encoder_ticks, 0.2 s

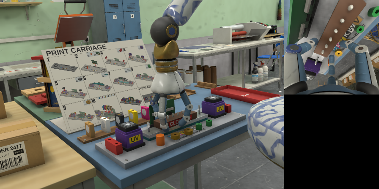R joints 9 43 56 120 -52 45 -100, 376 230 33, 0 0 -100, -100 0 0, 59, tips 0 -48 147, 28 16 147, -27 16 147. Torso joints 517. Base. Camera -181 703 304, 80 -55 -24, -59 -81 -8
2150,2534,2682,3419,1459,2564,909,59,0,-48,147,28,16,147,-27,16,147,517,0,0,2048

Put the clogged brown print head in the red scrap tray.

2150,2534,2682,3419,1459,2563,909,51,0,-47,147,23,13,147,-22,13,147,517,0,0,2048
